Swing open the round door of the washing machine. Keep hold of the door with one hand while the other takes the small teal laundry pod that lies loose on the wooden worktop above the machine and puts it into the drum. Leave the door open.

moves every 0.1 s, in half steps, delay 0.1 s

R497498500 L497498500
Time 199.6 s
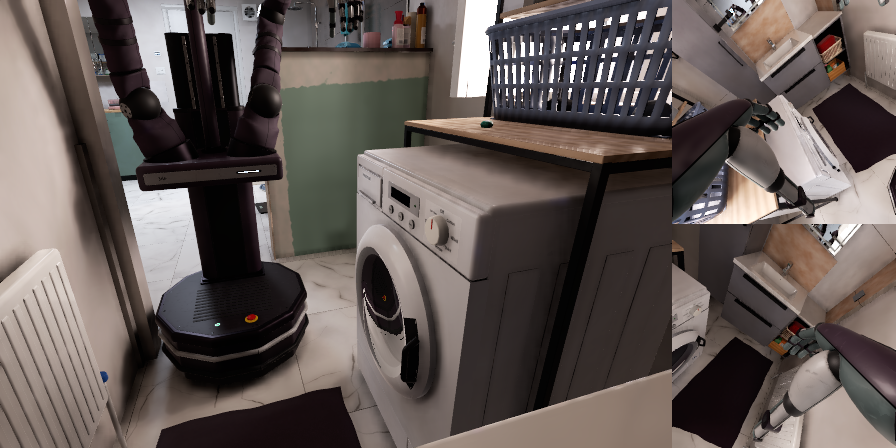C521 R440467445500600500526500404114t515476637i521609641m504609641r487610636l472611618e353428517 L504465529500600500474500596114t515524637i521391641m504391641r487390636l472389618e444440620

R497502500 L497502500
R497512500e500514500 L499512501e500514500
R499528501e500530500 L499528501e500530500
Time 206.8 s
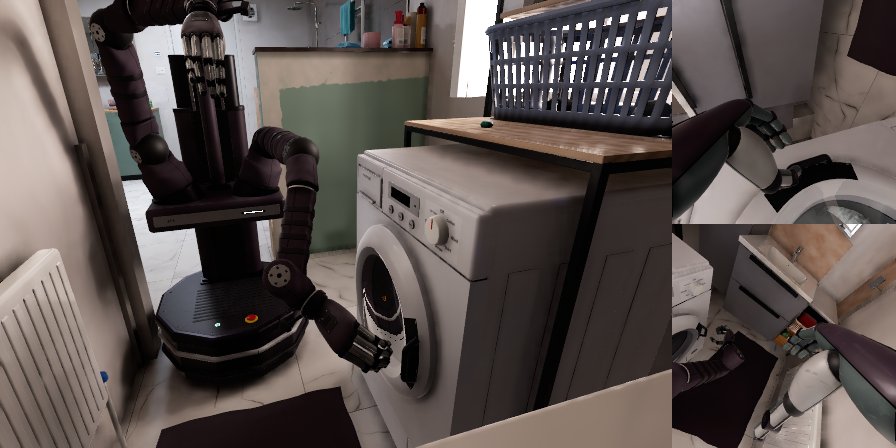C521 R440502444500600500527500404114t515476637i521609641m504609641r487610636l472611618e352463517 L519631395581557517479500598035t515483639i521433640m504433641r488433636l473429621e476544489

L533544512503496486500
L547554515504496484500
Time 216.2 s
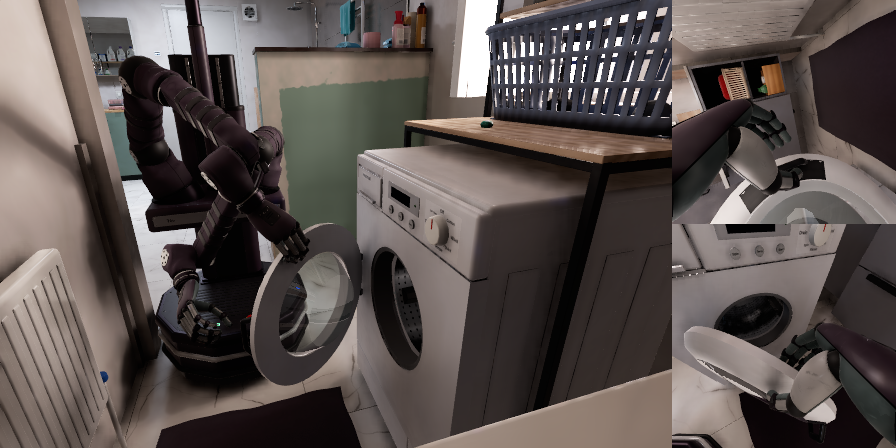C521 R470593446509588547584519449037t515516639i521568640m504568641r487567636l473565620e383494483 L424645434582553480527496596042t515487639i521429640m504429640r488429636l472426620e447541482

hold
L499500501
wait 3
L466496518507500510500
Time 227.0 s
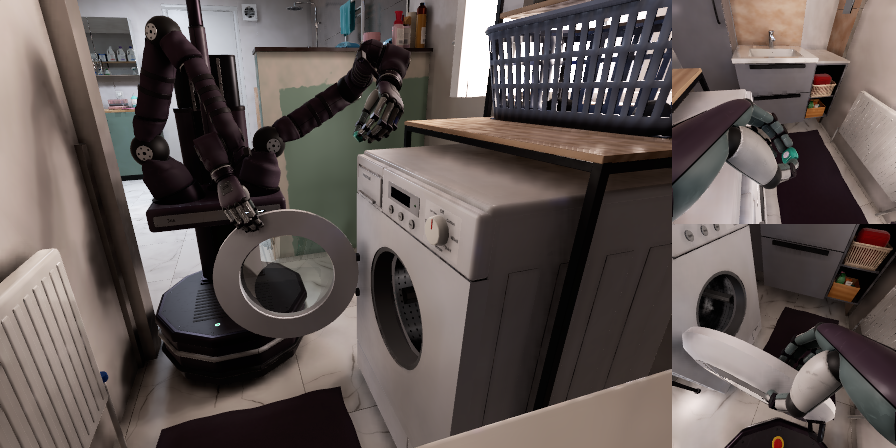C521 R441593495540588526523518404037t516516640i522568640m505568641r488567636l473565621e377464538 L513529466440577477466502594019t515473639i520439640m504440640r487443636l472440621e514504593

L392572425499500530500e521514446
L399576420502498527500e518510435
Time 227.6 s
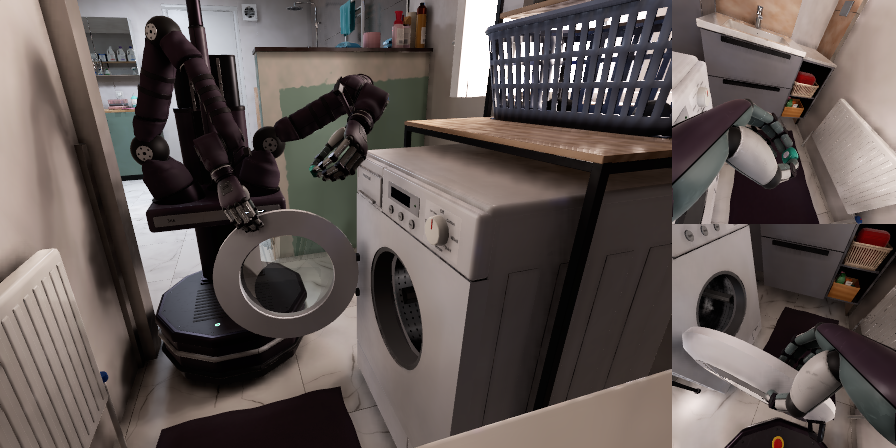C521 R441593495540588526523518404037t516516640i522568640m505568641r488567636l473565621e377464538 L485548446422559478467491594019t515473639i520439639m504440640r488443636l472440621e519507573

L440598407516490515500
L451604406519488512500
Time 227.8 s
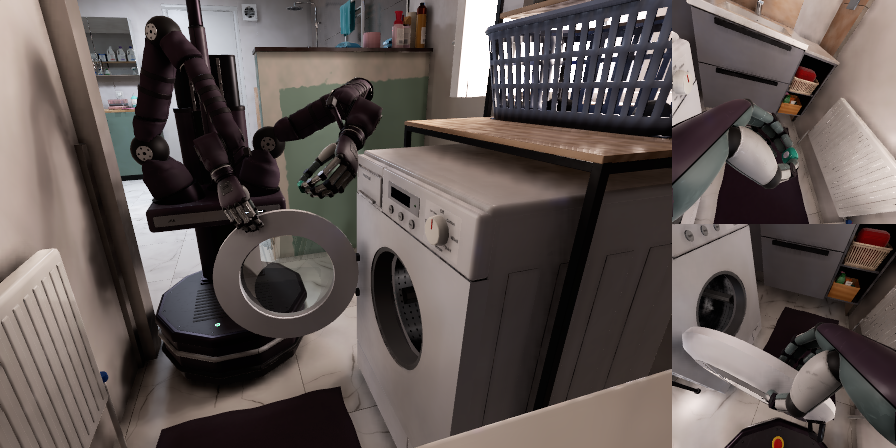C521 R441593495540588526523518404037t516516640i522568640m505568641r488567636l473565621e377464538 L481554440420556479466487593019t515473639i520439640m504440640r488443636l472440621e519507569

L461608407520486508500
L474614409523482505500
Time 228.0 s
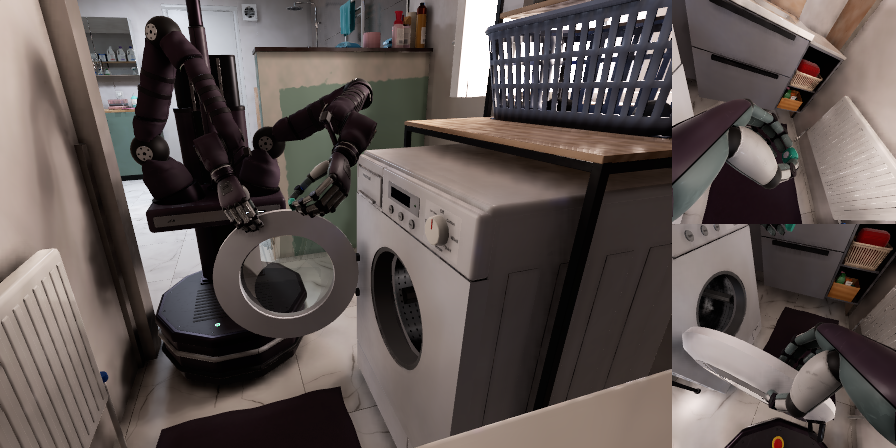C521 R441593495540588526523518404037t516516640i522568640m505568641r488567636l473565621e377464538 L476562433418554480464480591019t515473639i520439640m504440640r488443636l472440621e519508559

L488618414524480501500
L504622421528478497500e459508381
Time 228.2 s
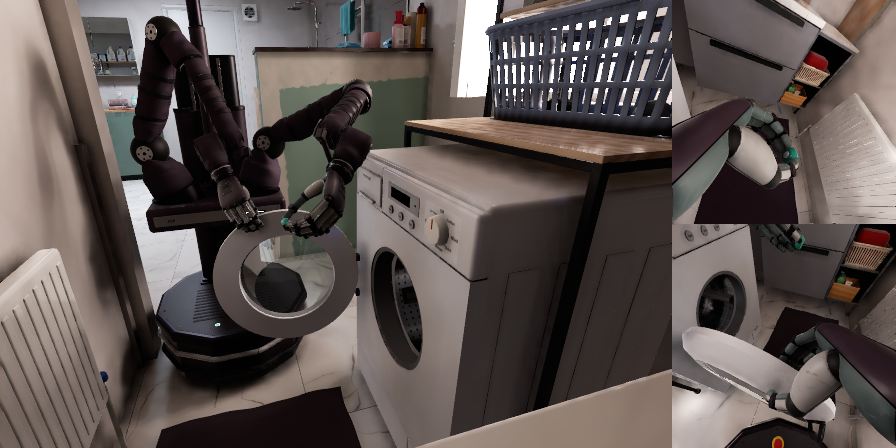C521 R441593495540588526523518404037t516516640i522568640m505568641r488567636l473565621e377464539 L473573423418553480461472588019t515473639i520439640m504440640r488443636l472440621e516509544

L521624429531476491500e452508385
L535624440532472487500e447504391
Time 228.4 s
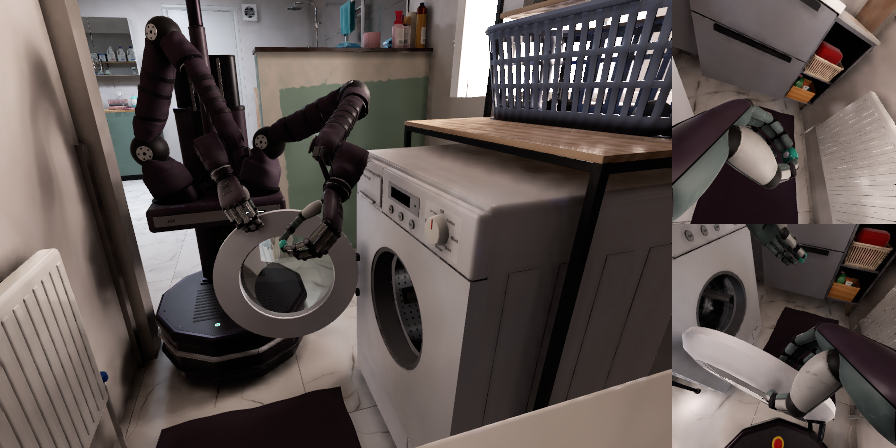C521 R441593495540588526523518404037t516516640i522568640m505568641r488567636l473565621e377464539 L473581418418554479457467584019t515473639i520439640m504440640r488443636l472440621e514510539

L550622451534470482500
L561618465535468478500
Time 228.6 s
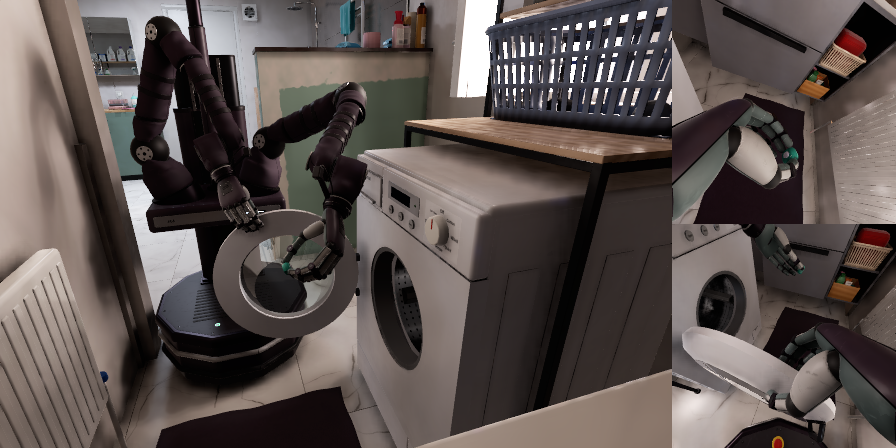C521 R441593495540588527523518404037t516516640i522568640m505568641r488567636l473565621e377464538 L476594412422559479449459576019t515473639i520439640m504440640r488443636l472440621e509511526

L570612479533466474500
L576604490532466472500t499491498i500505499m500505499r500501500l500501500
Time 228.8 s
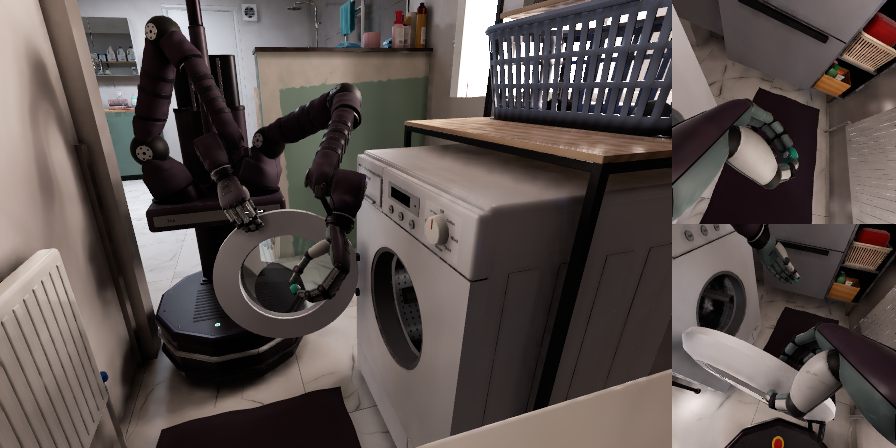C521 R441593495540588526523518404037t516516640i522568640m505568641r488567636l473565621e377464538 L480602410425563479443456569019t515473639i520439640m504440640r488443636l472440621e506511523

L579596501530466471500
L584590511529464470500
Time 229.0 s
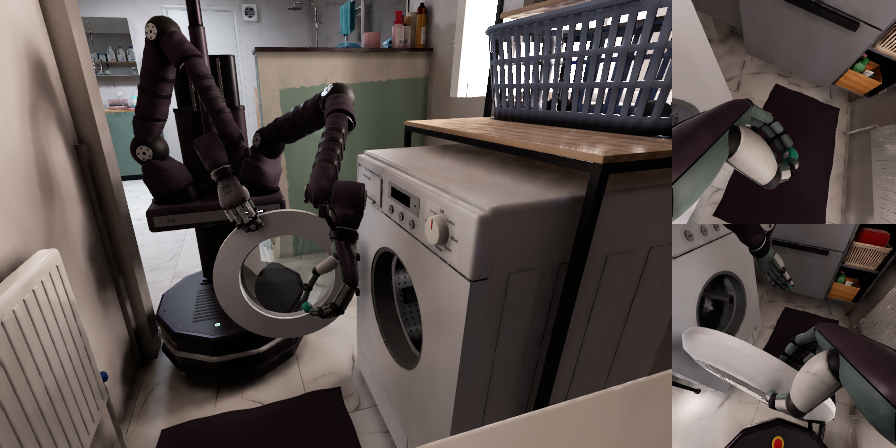C521 R441593495540588526523518404037t516516640i522568640m505568641r488567636l473565621e377464538 L488613408433571479432454557018t515473639i521439640m504440640r488443636l472441621e498511513

L585586518528464468500e431510434
L587580525525464468500
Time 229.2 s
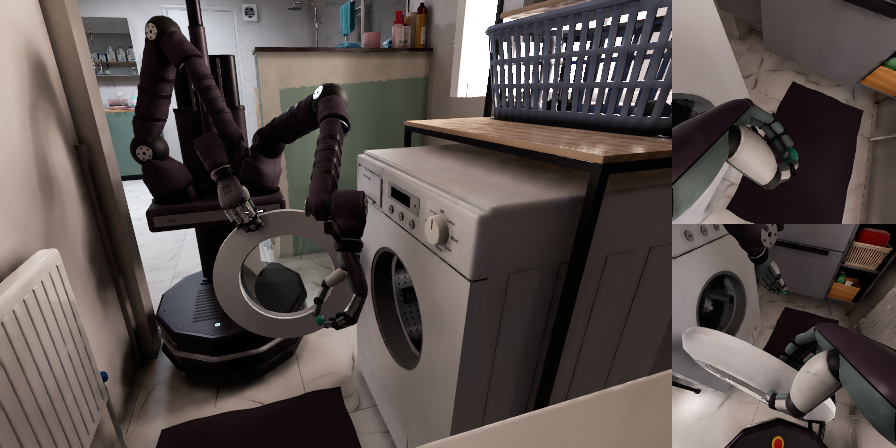C521 R441593495540588526523518404037t516516640i522568640m505568641r488567636l473565621e377464538 L494622409441578479424455546018t515473639i521440640m504440640r488444636l472441620e492512508

L587578533525464468500t501490498i500506498m500505498r500501500l500501500
L587576542523462470500
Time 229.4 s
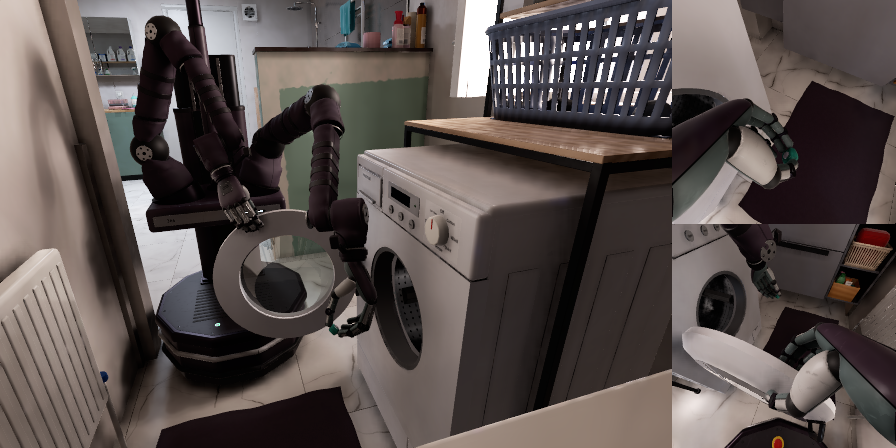C521 R441593495540588526523518404037t516516640i522568640m505568641r488567636l473565621e377464538 L500627411447582479418457538018t515473639i521440640m504440640r488444636l472441620e490512505

L586574549521462470500
L582568551518464473500
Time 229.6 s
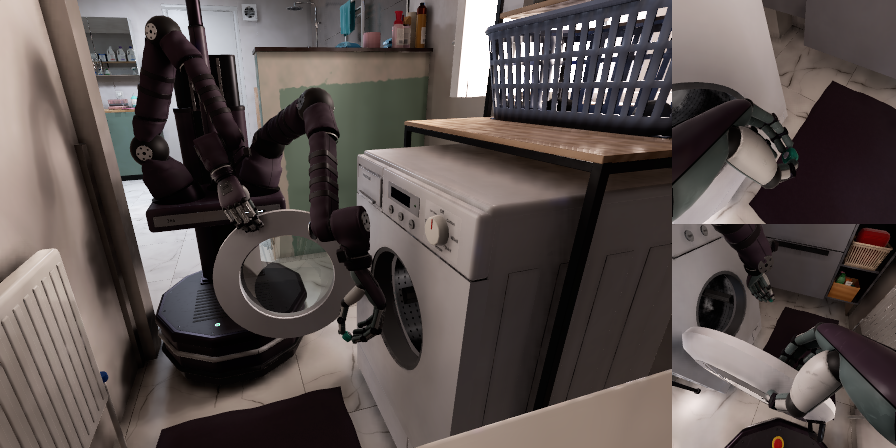C521 R441593495540588526523518404037t516516640i522568640m505568641r488567636l473565621e377464538 L507634414456587480412462527018t515473639i521440640m504440640r488444636l472442620e485515501

Rt497523495 L572558549514468477500
L555542538511474483500
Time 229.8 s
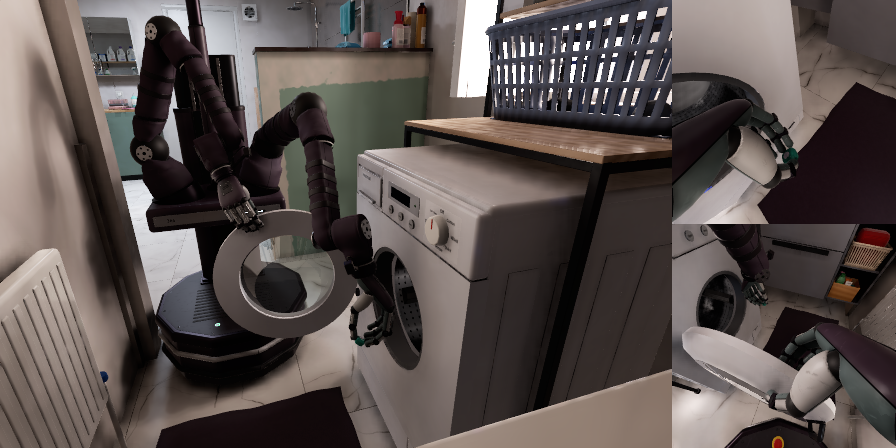C521 R441593495540588526523518404037t516516640i522568640m505568641r488567636l473565621e377464538 L514640418464591481407467516018t515473639i521440640m504440640r488445636l472442620e481517497

L532524525
hold
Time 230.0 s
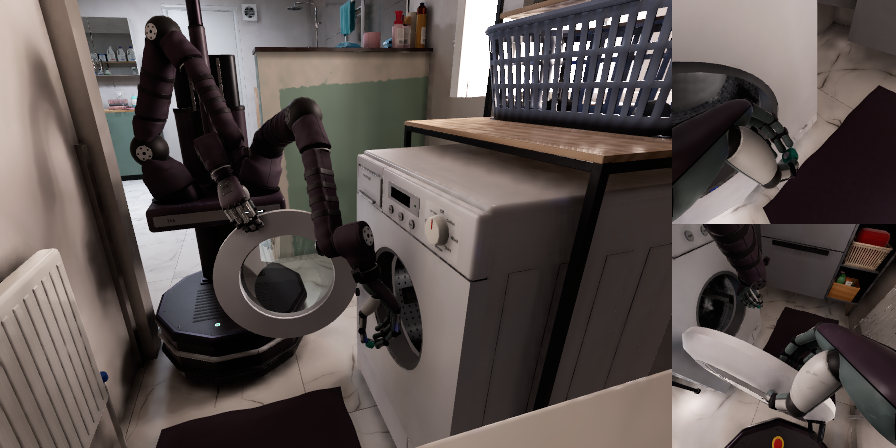C521 R441593495540588527523518404037t516516640i522568640m505568641r488567636l473565621e377464538 L521645422472594481404472506018t515473639i521440640m504440640r488445636l472442620e478521494

hold
hold
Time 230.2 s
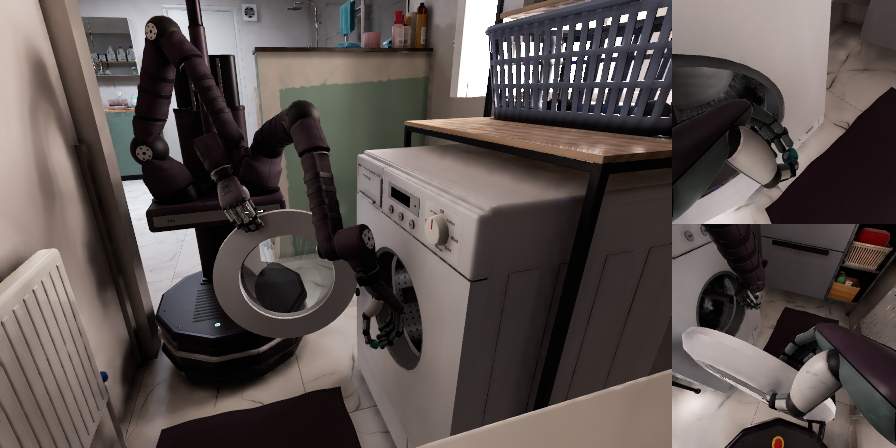C521 R441593495540588527523518404037t516516640i522568640m505568641r488567636l473565621e377464538 L522646423473594481404473504018t515473639i521440640m504440640r488445636l472442620e477521494

hold
hold
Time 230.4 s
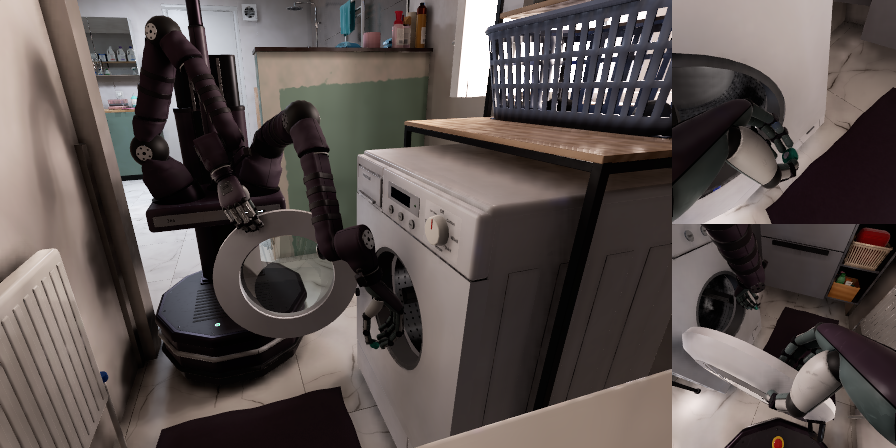C521 R441593495540588527523518404037t516516640i522568640m505568641r488567636l473565621e377464538 L522646423473595482404474503018t515473639i521440640m504440640r488445636l472442620e477521493

hold
L501498501
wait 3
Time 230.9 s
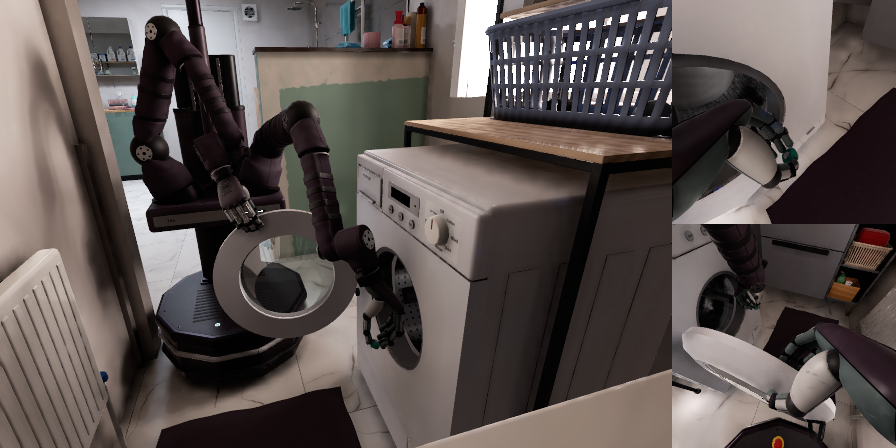C521 R441593495540588527523518404037t516516640i522568640m505568641r488567636l473565621e377464538 L522646423473595482404474503018t515473639i521440640m504440640r488445636l472442620e477522493

hold
L509504511503496494500
L520512522507492490500e494512494
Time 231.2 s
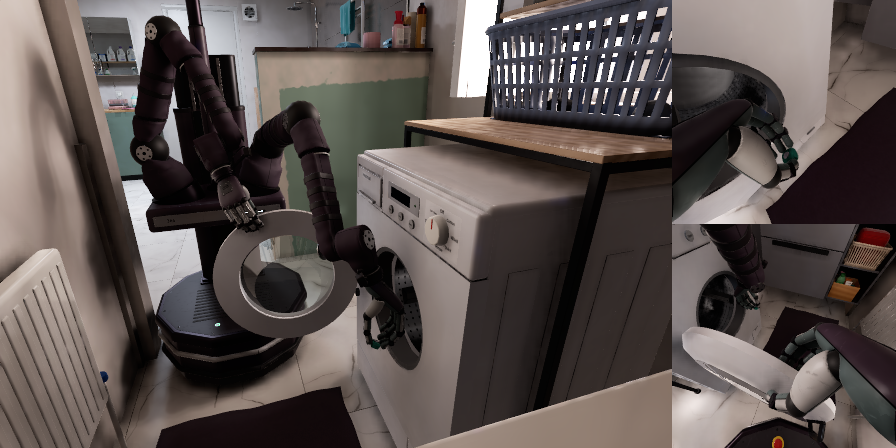C521 R441593495540588527523518404037t516516640i522568640m505568641r488567636l473565621e377464538 L522647423474595482404474503018t515473639i521440640m504440640r488445636l472442620e477522493

L533520535512486484500e488522489
L543524544515484481500
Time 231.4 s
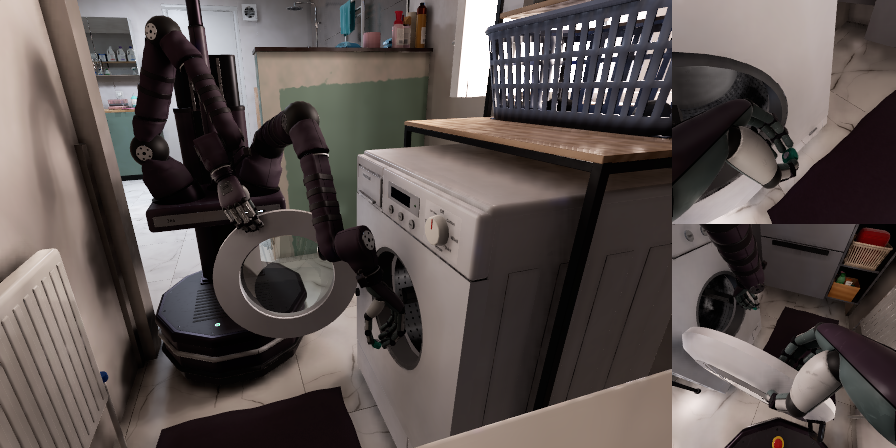C521 R441593495540588527523518404037t516516640i522568640m505568641r488567636l473565621e377464538 L524647424476595482403476502018t515473639i521440640m504440640r488445636l472442620e476522493

L552528553518480478500
L561532558516478477500
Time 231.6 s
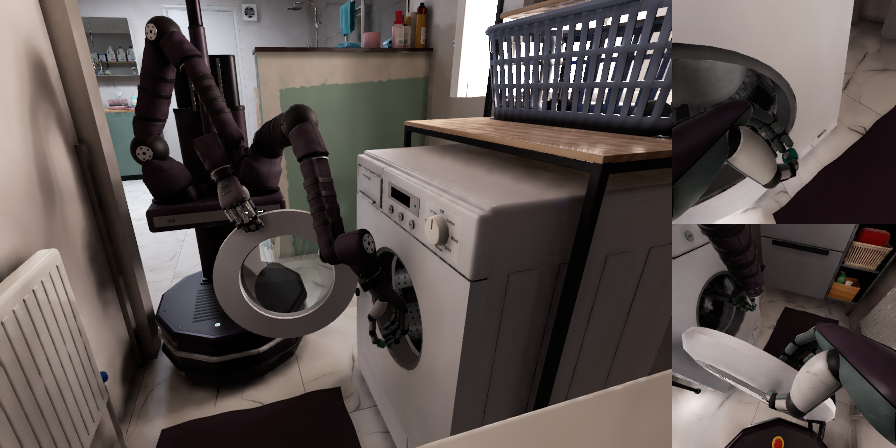C521 R441593495540588527523518404037t516516640i522568640m505568641r488567636l473565621e377464539 L527650428481597485402480496018t515473639i521440640m504440640r488445636l472442620e476524492

L568536565516474474500
L574540571516474474500
